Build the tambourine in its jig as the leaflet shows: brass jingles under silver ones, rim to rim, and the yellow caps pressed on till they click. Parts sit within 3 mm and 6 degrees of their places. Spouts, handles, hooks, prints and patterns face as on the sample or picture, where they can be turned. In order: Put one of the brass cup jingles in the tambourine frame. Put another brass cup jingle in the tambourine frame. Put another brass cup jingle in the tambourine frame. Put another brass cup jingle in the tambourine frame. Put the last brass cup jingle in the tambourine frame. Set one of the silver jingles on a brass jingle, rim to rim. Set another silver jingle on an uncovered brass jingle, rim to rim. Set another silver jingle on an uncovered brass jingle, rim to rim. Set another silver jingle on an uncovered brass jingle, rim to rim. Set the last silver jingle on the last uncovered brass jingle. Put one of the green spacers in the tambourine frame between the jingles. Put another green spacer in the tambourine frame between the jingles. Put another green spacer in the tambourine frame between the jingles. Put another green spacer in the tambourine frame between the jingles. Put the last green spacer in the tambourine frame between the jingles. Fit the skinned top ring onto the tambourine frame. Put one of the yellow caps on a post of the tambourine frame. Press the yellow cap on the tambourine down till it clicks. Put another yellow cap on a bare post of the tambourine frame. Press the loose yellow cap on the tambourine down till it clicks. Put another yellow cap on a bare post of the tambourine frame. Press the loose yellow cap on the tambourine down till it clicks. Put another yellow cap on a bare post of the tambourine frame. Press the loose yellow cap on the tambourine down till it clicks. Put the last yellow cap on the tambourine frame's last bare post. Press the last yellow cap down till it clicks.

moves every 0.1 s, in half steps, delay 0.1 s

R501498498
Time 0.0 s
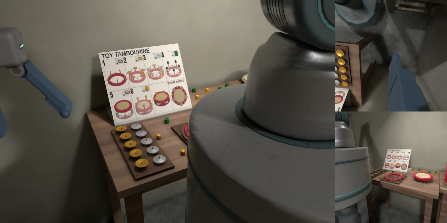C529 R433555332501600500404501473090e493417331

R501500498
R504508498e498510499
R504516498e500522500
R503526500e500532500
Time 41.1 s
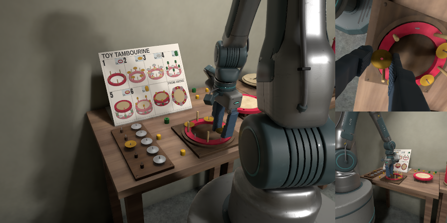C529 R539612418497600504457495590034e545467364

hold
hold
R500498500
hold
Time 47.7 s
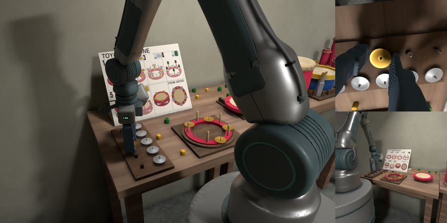C529 R467619414500600505494495600041e508478370

hold
R501498498500500500491
hold
hold
hold
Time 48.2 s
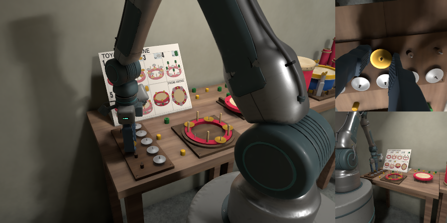C529 R467619414500600505494495600034e507478370

R503498500500500500496
hold
R501496498
R501490498
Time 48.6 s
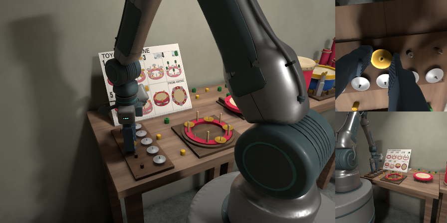C529 R467619414500600505494495600034e507478370

R501480498
R503466500
R507458501500502500500
R529462502500510500500
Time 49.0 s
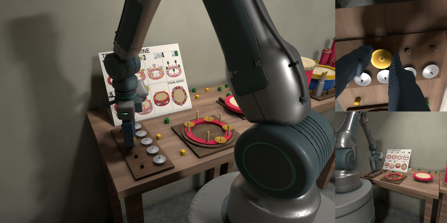C529 R468613414500600505495495600034e511475367

R552470505500520500500
R568480508500530500500
R575488508500534500500
R577494510500536500500
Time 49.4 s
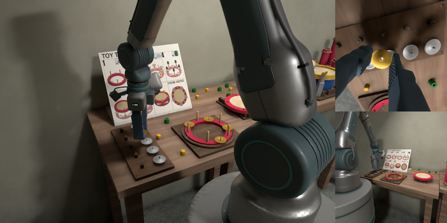C529 R481609415500600505515495599034e519471365

R578496511500536500500
R579498509500536497500
R578498508500536497500
R575500508501536498500
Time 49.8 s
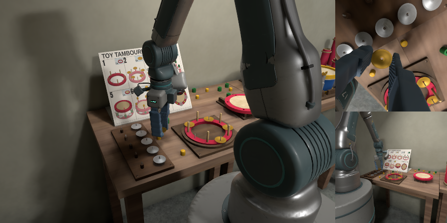C529 R498609418502600504541496591034e527469365

R578502508501536498500
R577506510501536498500
R574510510501534498500
R568516508498530499500
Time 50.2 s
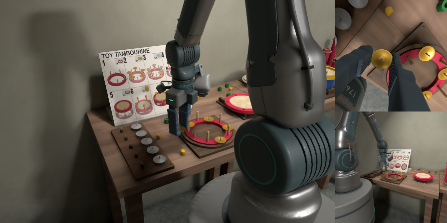C529 R512610420502600504562496579034e532468365

R559518506498524499500
R540514504501514498500
R524508501
R511502499
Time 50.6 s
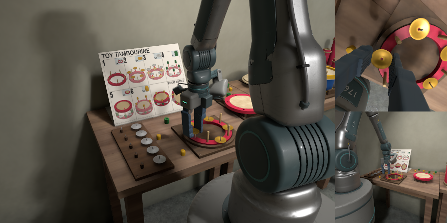C529 R523614421503600503573496569034e536469369

hold
hold
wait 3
R498500499
hold
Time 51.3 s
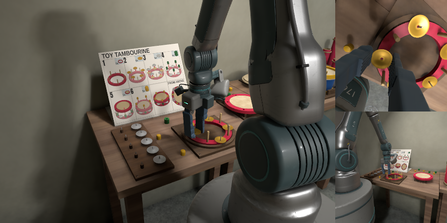C529 R524614421504600503573495569034e536469370

R498498499
hold
hold
R501502498
R502506497
